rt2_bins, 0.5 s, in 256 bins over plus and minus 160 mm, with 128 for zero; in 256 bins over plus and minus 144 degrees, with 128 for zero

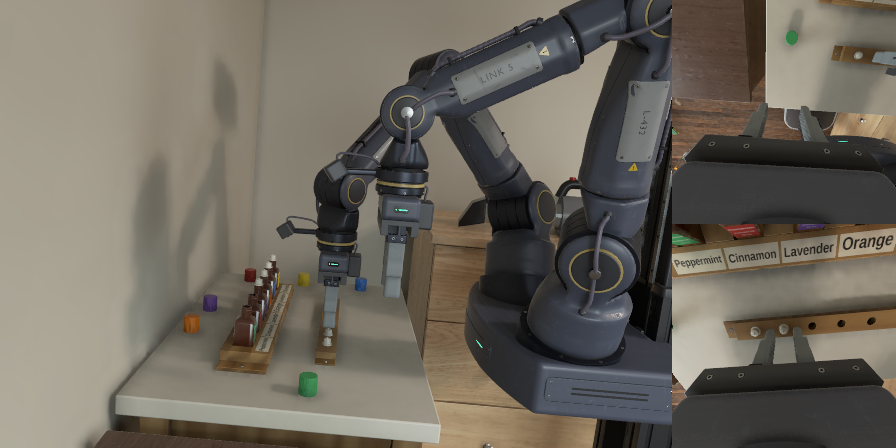R 440 67 46, 0 0 -100, -1 -100 0, 26. L 362 280 172, 0 0 -100, -1 -100 0, 46. Base. Camera 434 1077 383, 1 -99 -17, -100 -2 8

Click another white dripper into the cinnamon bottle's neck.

0 128 127 117 128 128 128 195 128 128 128 128 128 128 148 128 128 128
